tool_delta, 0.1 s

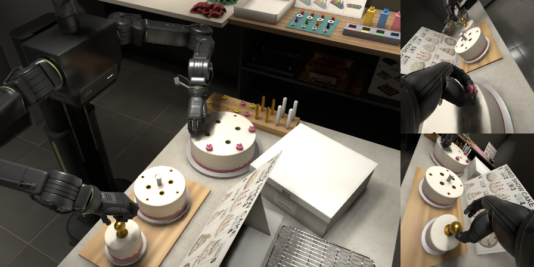R -225 754 522, 0 100 0, 92 0 40, 44, tips 13 11 104, 20 67 105, 5 68 105, -8 34 56, -18 32 50. L -40 794 909, 0 100 0, 11 0 99, 19, tips 11 -23 104, 20 -54 106, 5 -55 105, -9 -36 47, -18 -35 43. Base. Camera 1811, -2 67 74, 100 2 0

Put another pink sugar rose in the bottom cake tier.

R500500500t500500500m500500500r500500500l500500500 L500500506500500500485t501492498i499505498m500504498r500500500l500500500 B500500500
